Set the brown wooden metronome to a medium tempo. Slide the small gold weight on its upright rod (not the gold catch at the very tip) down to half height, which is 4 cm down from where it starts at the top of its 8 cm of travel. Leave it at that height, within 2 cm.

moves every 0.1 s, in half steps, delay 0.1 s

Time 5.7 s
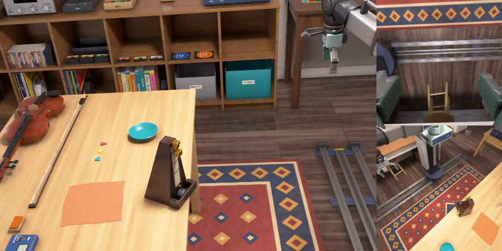C533 R608683610500600500504500600096e617630587

hold
R489500493501500502500
R475502481502502506500
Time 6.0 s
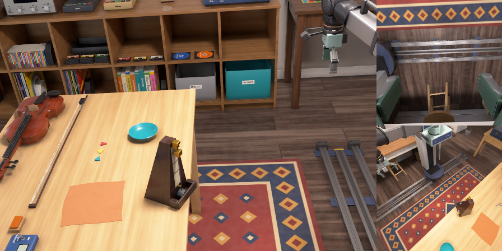C533 R608683610500600500504500600096e617630587

R452504463504506513500
R432508446506508519500
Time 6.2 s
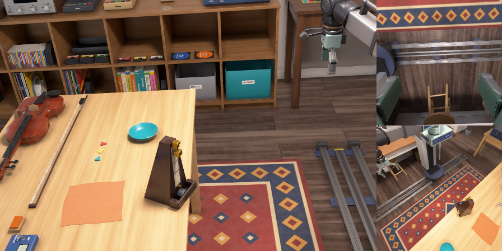C533 R606683608498600501504499600096e616631586

R415512431505510523500
R400514419507510527500
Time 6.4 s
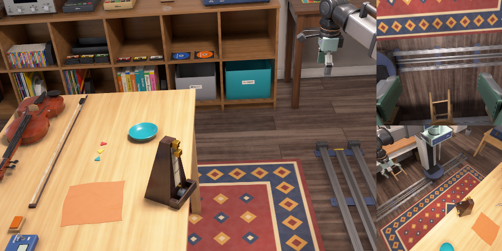C533 R598684602491600503507498600096e613632578

R392518411507512529500
R388518406508512531500
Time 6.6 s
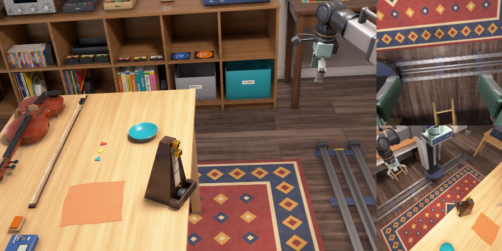C533 R592685597485599505510497599096e611633574

R387520404508514533500
R388522406508514533488
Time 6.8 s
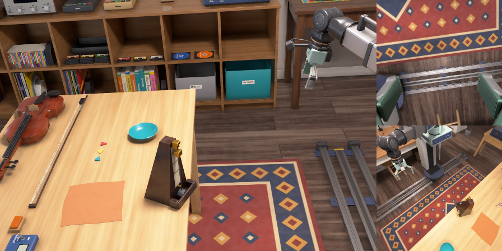C533 R580687587475597509515495599096e606636561

R388524406508512533500
R388524406508512533480
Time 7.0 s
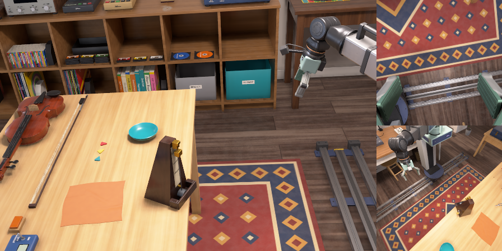C533 R571689580467594512519494598086e603639552

R390526405508512533500
R390526405508512533491
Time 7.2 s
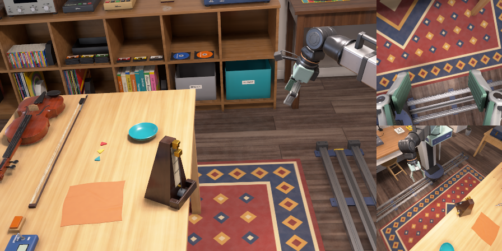C533 R562691572459590516523493597076e599643543

R390526405508512533500
R390528405508512533491
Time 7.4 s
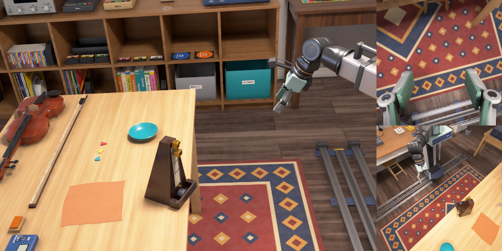C533 R553693564452585519527493596067e596647534

R388528406508512533500
R388530406508512531491
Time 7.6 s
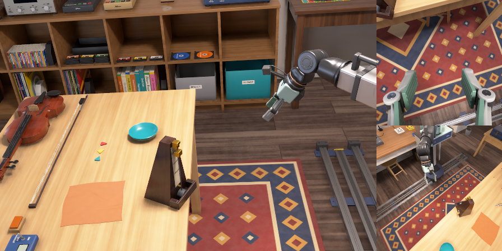C533 R543696556445580523531494595059e592652525

R388530408508514531500
R389530410508512531493
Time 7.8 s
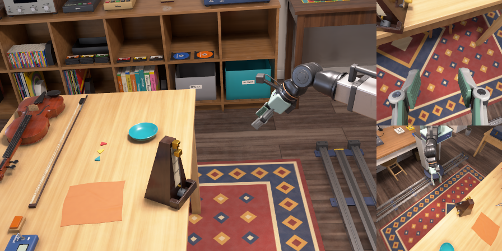C533 R534698549440575527535494593051e587656517

R387530410508512533500
R384530413508512533500
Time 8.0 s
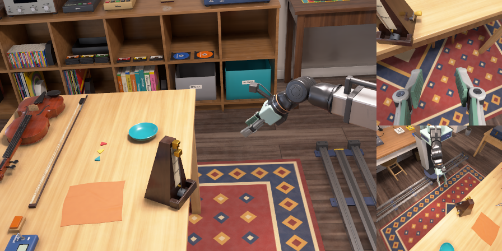C533 R525700542434568531539496592045e582661509

R383532416508512533500
R381532418508512533500
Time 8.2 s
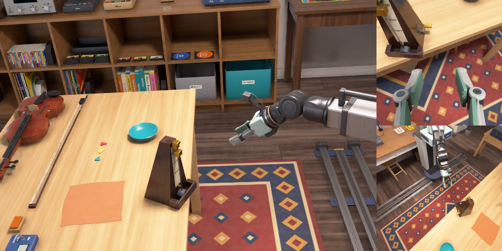C533 R518702536431563535542497591044e580664505

R383530424507510527500
R390526432504506520500
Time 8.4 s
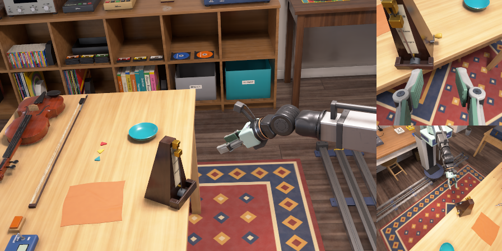C533 R506706528426554540546499589044e570672494

R403522447
R421518462502502506500
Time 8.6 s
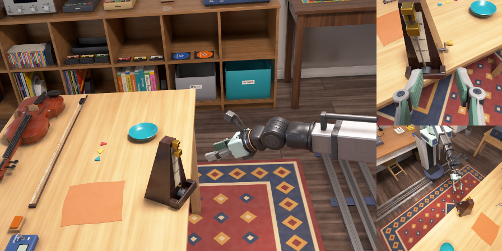C533 R497708523424551541547500588044e563675490

R445514478
R469508487
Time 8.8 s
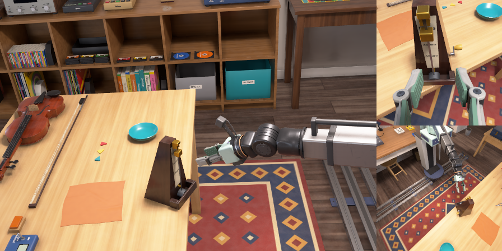C533 R492709521424550542548500588044e558677488

hold
hold
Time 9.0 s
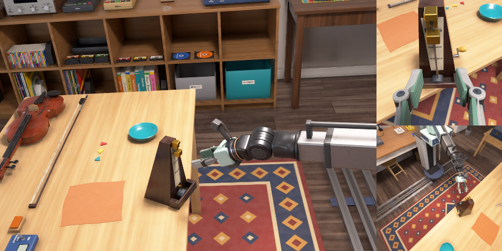C533 R490709521424550542548500588044e556678487

hold
R498500501
R487494504
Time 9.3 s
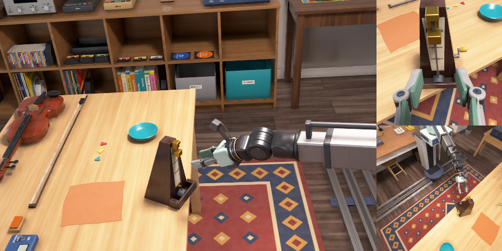C533 R490709520424550542548500588044e556678487

R473490507
R458488513
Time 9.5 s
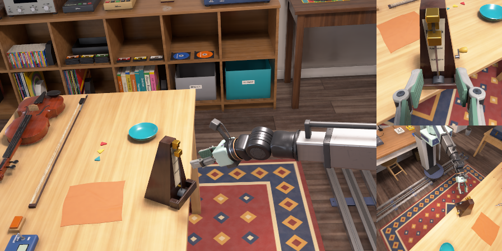C533 R488709521424550542548500588044e555677488

R449490518
R447494523500498500500
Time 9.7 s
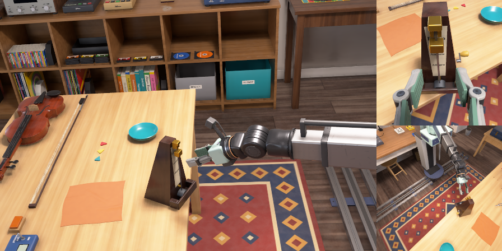C533 R485708522424550542548500588044e551676489

R449498525500498500493
R459498522
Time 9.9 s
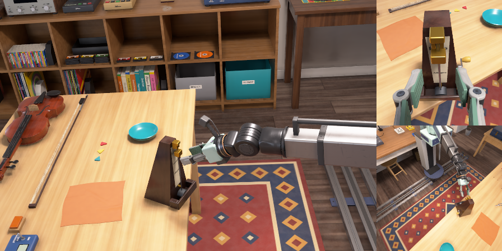C533 R480707524424550541547500588042e546676491

R468498517
R476498512
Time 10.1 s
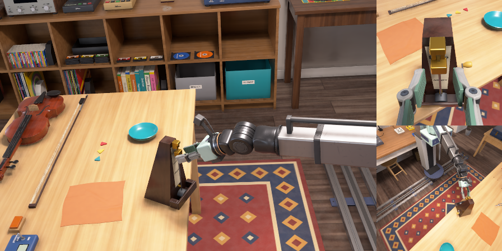C533 R477707526424550541547500588038e543676493

R484500509
hold
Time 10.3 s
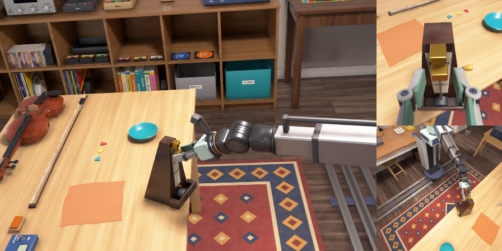C533 R476707527424550541547500588038e542676494

hold
R500500500500500500475
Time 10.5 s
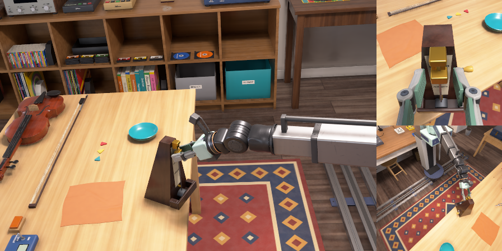C533 R475707527424550541547500588038e541676494

hold
hold
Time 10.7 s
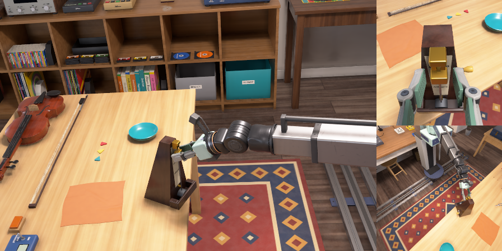C533 R475707527424550541547500588022e542676494

hold
hold
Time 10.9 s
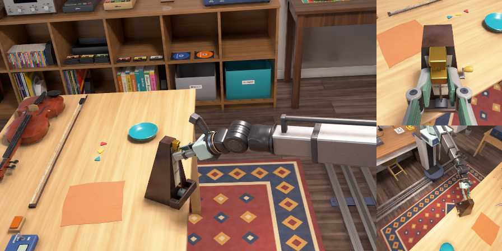C533 R475707527424550541547500588021e542676494

hold
R500508500
R500516500
R500528500
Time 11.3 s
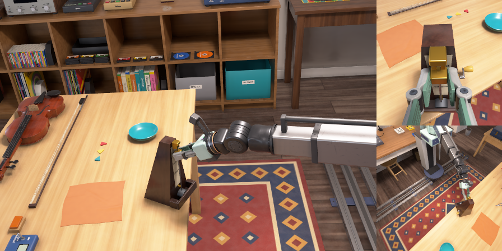C533 R475708527424550541547500588021e541677494

R500534500
R500540500
